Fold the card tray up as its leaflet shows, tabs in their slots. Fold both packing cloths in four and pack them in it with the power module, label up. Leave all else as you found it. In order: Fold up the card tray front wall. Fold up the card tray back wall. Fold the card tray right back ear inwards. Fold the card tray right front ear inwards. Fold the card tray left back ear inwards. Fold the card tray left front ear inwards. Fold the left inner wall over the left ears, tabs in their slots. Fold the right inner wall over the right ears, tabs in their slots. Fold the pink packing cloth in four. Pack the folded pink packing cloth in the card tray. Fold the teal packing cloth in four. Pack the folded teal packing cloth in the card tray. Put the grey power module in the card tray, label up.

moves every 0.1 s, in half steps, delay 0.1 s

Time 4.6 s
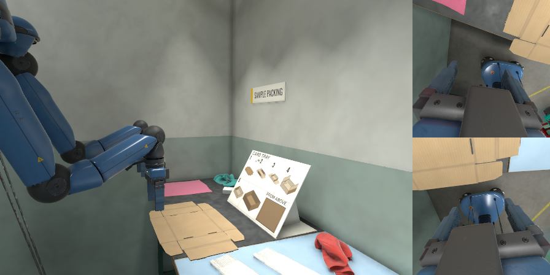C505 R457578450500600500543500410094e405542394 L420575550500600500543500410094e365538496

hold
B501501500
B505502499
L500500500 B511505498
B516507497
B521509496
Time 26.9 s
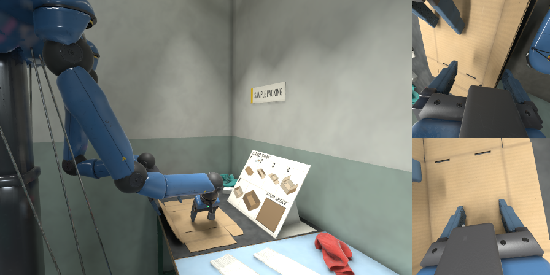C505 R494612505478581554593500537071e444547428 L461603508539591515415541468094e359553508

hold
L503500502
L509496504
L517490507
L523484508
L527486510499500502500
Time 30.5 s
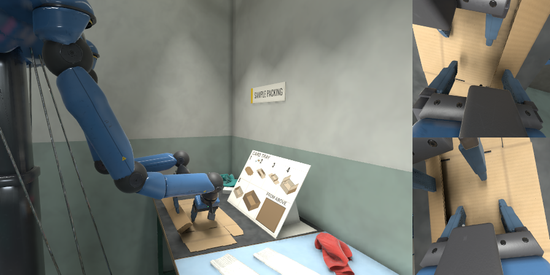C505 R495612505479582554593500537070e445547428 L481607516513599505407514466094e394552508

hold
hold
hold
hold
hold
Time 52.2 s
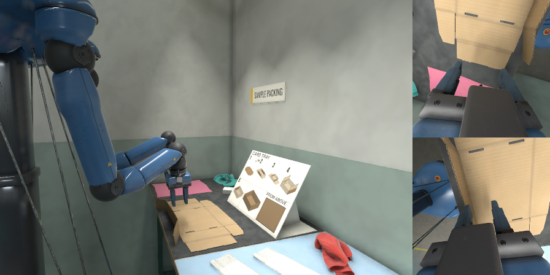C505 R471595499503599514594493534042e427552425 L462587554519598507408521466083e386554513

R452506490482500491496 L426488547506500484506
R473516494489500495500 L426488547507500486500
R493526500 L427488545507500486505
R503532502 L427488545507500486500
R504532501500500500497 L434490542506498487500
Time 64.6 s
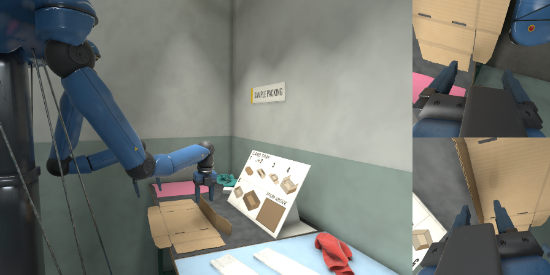C505 R497596508496599513405500469050e447541443 L432596535520598507407521470094e351551495

R459514471532500509500 L519518453503500488500
R461512472533500512505 L520518456503502488500
R461510472533500512500 L519520453503500488500
R463514473529500510500 L521518454503500488500
R478528483518500505500 L521518454503500488500
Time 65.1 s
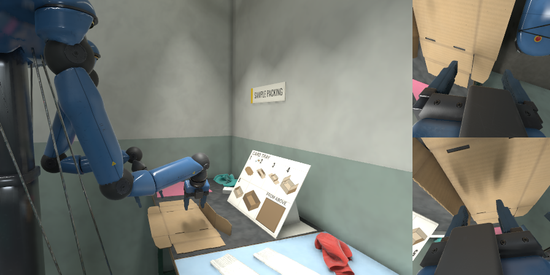C505 R485600499486588545405500470060e432552422 L438602520531594511410533472094e341548502

R493542496 L520518456503500488500
R500548500 L516518472501500491500
R500548500 L510520492500500493500
R500532500 L508522498502500494500
R500516500 L507522497502502494500
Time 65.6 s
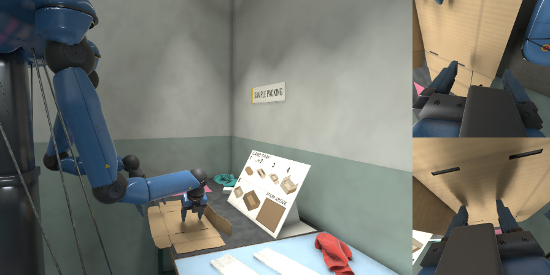C505 R484611499485587548405500469060e431552420 L442608514539591513413541472094e340548507

R501510498 L508520496502502494500
R501510498 L507520497502500494500
R500510500 L507520497
R500514500 L508520498501500496500
L507512500
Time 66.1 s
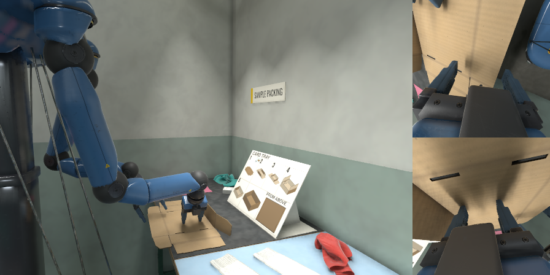C505 R484613499485586548405500470060e432552421 L444613513544589514415546473094e340548508

hold
R500514500
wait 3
L504502501
hold
L503500502
hold
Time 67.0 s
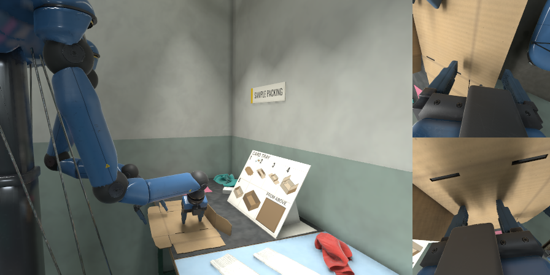C505 R484613499485586548405500470060e432552421 L445614513544589514415546473094e341548508

hold
hold
L509498504
L516494506
L512484503
L506476502
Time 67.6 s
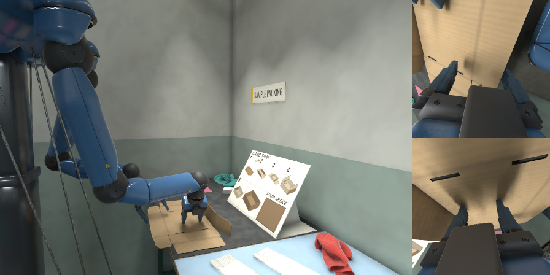C505 R484613499485586548405500470060e432552421 L446613513544589514415546473094e342549508

L506472502
L509470504
L516470506
L520470506
L524470507500500500500
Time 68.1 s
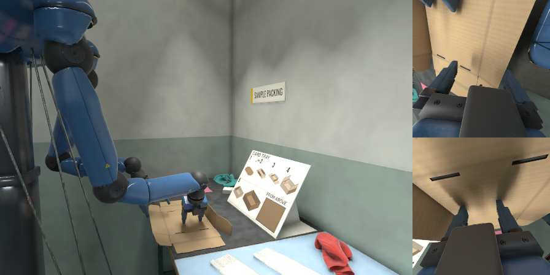C505 R484613499485586548405500470060e432552421 L448606514543589514415545473094e343549507

L527472506499500502500
L532478507498498503500
L536480507497498505500
L537486510496500507500
L537492510497500508500
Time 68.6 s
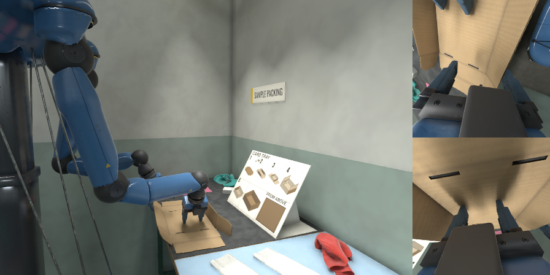C505 R485613499485586548405501470060e432552421 L454600516538592512413540473094e353552506

L536496512497498508500
L534500510496498509500
L534506510496498509500
L534508510497500508500
L534512510497500508500
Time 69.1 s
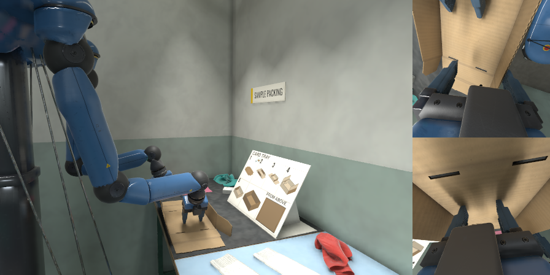C505 R485613499485586548405501470060e432552421 L461599518530595510409531471094e365554506

L534518510496498509500
L531522511498498511500
L527526510498500511500
L523528508496500509500
L522528507497500508500
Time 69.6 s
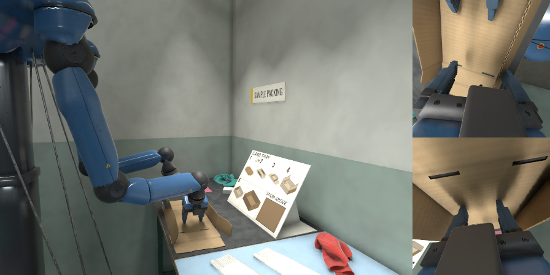C505 R485613499485586548405500470060e432552421 L468604520518598506406519471094e380554508

L517528507
L511526505
L508522506
L507518504
L501508503
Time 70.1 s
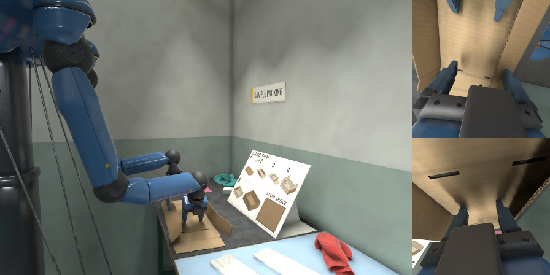C505 R485613499486586549405501470059e432552421 L471607521514599504405514470094e384554508

L496496499
L487486498
L480480494
L476480493
L476484493
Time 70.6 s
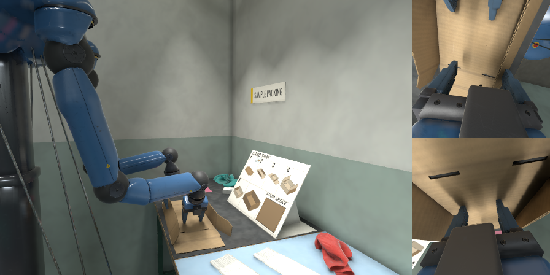C505 R485613499485586548405500470060e432552421 L468604520515599504406516470094e380554508

L474490492
L475496491
L477498492
L477500492
L480502494
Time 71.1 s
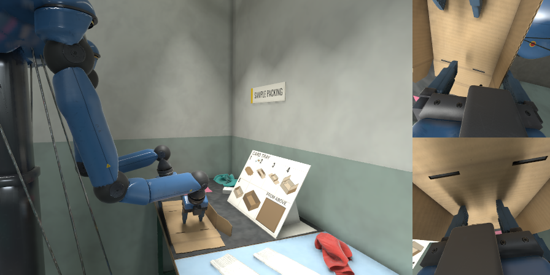C505 R485613499485586548405500470060e432552421 L460601518516599505406517470094e373555507

L488502497
L494502498
hold
hold
L502500501
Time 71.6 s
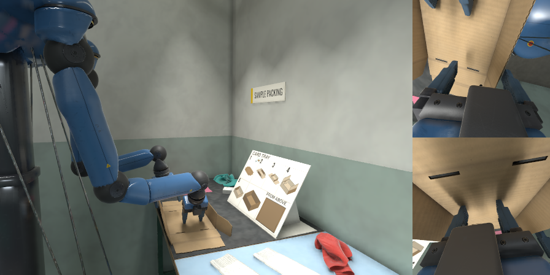C505 R485613499485586548405500470060e432552421 L457601517516599505406517470094e369554506

R494512498
R494502498 L500500500502500497500
R497494498 L500500500503500492500
R512492503500502500500 L499498497503502492500
R524494504500506500500 L499498497503502492500
R519504503 L499500497501502491500
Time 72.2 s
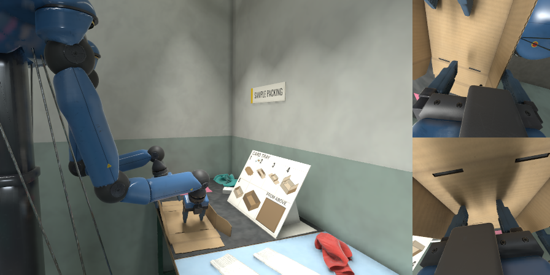C505 R487612499486587548404500472060e433552422 L457601516521597507407522472094e366554506

R506512502 L499500497502502489500
R500514500 L499500497504502491500
R498516499 L501498498503502492500
L514494504
L528490509
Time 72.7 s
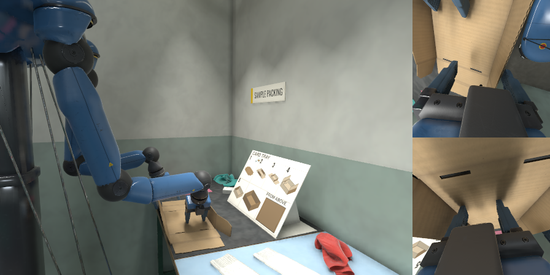C505 R488613499486586549404500472060e434551422 L458600516529595509408530474094e362554506

L534492510
L532498509
L531502508498500503500
L531506508498500506500
L532512509499500509500
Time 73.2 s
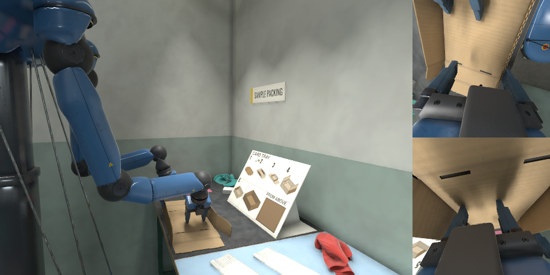C505 R488613499486586549404500472060e434551422 L466600518526596507407527474094e372555507

L531516508497500508500
L528518509497500508500
L526522508497500508500
L523526508497500508500
L520528506498500506500
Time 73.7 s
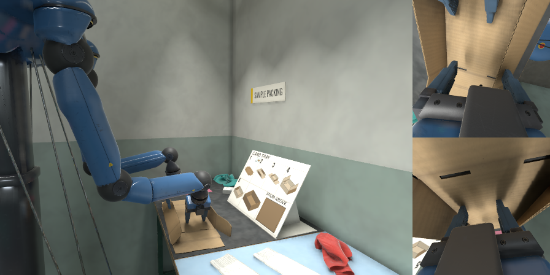C505 R488613499486586549404500472060e434551422 L472604520517598505405518473094e384554508

L517530507501500503500
L517534507
L517532507
hold
hold
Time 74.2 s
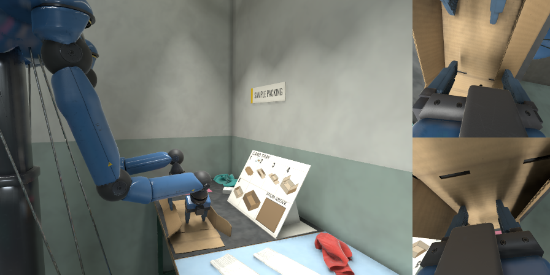C505 R488613499486586549404500472060e435551422 L474607520512599503404512473094e388553509

L511524505
hold
hold
hold
hold
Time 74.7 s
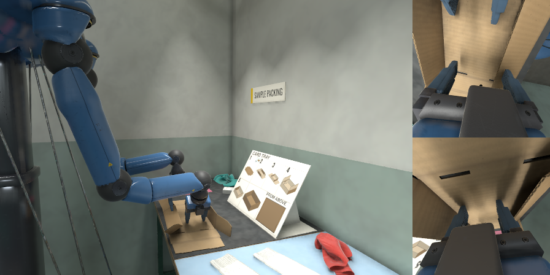C505 R488613499486586549404500472060e435551422 L474607520512599503405513473094e388553509

hold
hold
hold
R500516500
hold
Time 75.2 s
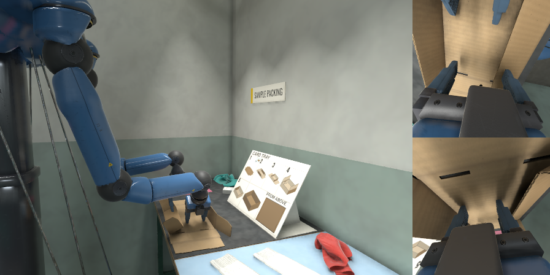C505 R488613499486586549404500472060e434551422 L474608521514599504405514473094e388554509

hold
hold
hold
hold
L499498502
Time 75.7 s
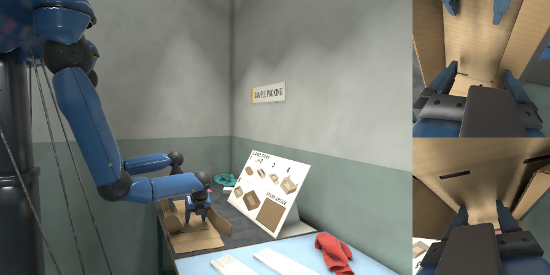C505 R488613499486586549404500472060e434551422 L475608521515599504405515473094e387554509

L494486498
L489482498
L488484497
L485484497
L482486495
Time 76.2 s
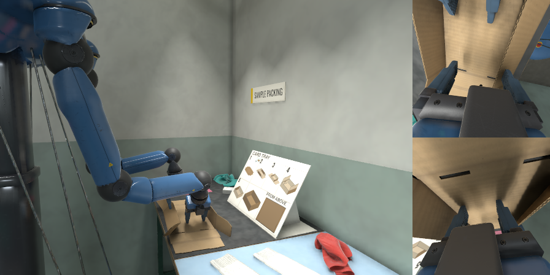C505 R488613499486586549404500472060e434551422 L471603520516599505405516473094e383554508

L480488494
L480492494
L479494496
L477498494
L478500493
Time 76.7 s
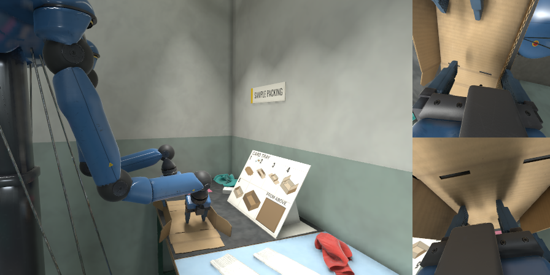C505 R488613499486586549404500472060e434551422 L464600518516599505405517473094e377555507

L480502494
L483502496
L485502497
hold
L500502500
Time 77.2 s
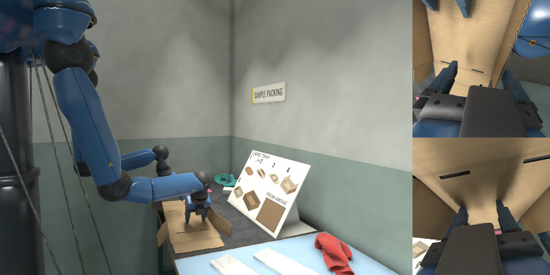C505 R488613499486586549404500472060e434551422 L460600517516599505405517473094e372555507

hold
hold
L502502501
hold
hold
L502504501
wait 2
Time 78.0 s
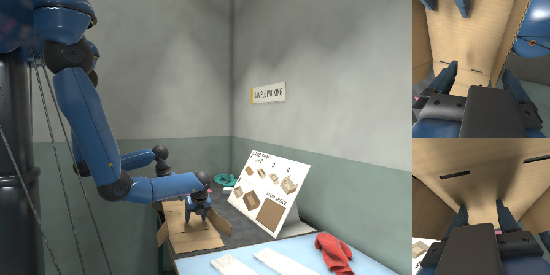C505 R488613499486586549404500472060e434551422 L459601516516599505405517473094e372555507

hold
L501474506499500502493
L494452513
L467468521500500500493
L438494531
L425506537
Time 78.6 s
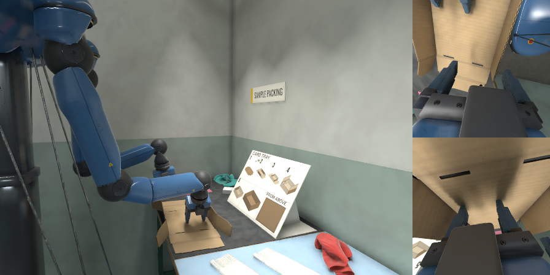C505 R488613499486586549404500472060e434551422 L454594520516599505405517473090e366554505

L424508536500500500493
L424508536
L430510533501500503493
L458524520500500507500
L488540507499498509500
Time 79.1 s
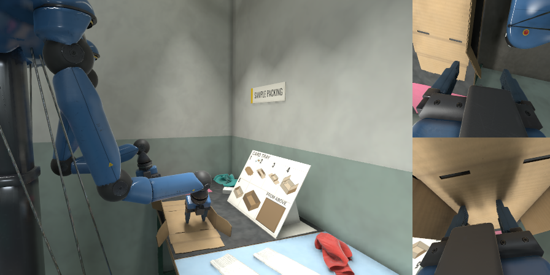C505 R488613499486586549404500472060e434551422 L435596528516599504405517473085e352551499

L501546503499498509493
L502544501499500509500
L501532498498500506493
L499530497497500508500
L496530499497502512493
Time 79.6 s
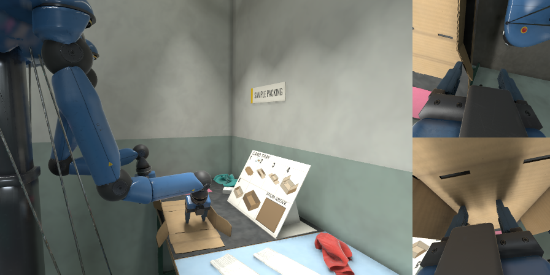C505 R488613499486586549404500472060e435551423 L433602529514599504405515472072e352551498

hold
L494530498498500513493
hold
L492530497498500513493
hold
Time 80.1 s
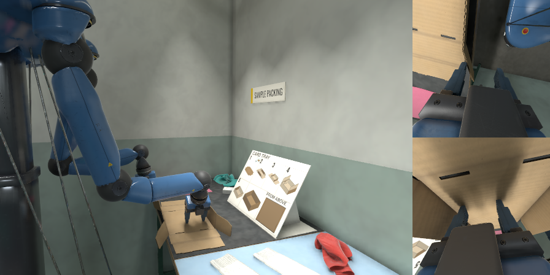C505 R488613499486586549404500472060e434551422 L434602529515599504405515472053e352551498

L494530501498500513493
hold
L499528502499500512493
L508528513
L526528534499500509493
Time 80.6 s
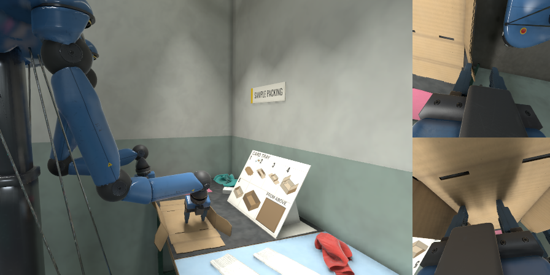C505 R487612499485586549404500472061e434551422 L432602529513599503405514473039e352551498

L538528547501498510500
L542532552502496511493
L540534548
L539534543506496509493
L539534531
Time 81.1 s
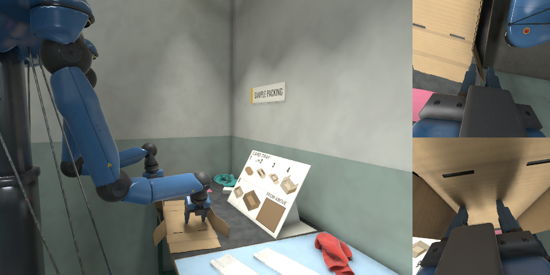C505 R488613499486586549404500473060e435551422 L442601535513599501404512474024e364554502

L546530518503498507493
L548500503
L546494492502498501497
L544494481
L549494470501500498497
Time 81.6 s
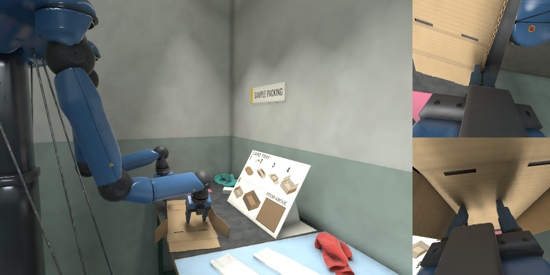C505 R489613499486587548404500472060e435551423 L453605539508600503404509473005e376555508

L546496463
L539498459
L532498452
L523498448
L515498455
